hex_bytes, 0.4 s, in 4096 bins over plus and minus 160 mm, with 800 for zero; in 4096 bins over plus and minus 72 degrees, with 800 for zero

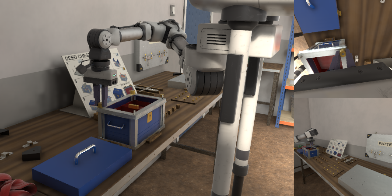R -158 301 953, -1 100 0, -92 -1 39, 18. Base. Camera 445, 1 28 96, 100 -2 0

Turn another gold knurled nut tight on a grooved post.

800800800800800800BD1800800800
